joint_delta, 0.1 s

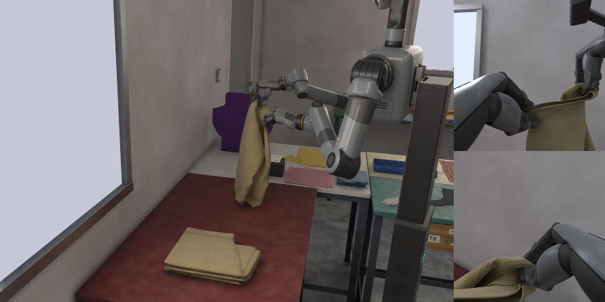R joints 23 36 -37 116 2 -56 47, 626 -89 472, 46 13 -88, 85 21 48, 1, tips 17 34 124, 24 51 125, 6 53 126, -13 47 121. L joints 1 24 -47 128 120 64 -77, 506 10 427, 81 -30 -50, -58 -54 -62, 0, tips 15 -40 124, 24 -52 125, 6 -52 125, -13 -47 121. Torso joints 945. Base. Camera -267 1720 911, 47 -82 -32, -86 -50 3

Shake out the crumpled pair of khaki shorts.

R501500501499499499500499t504534484i498479490m500488493r499500500 L498501499501498500504500t506466483i498521490m500511494r500500500
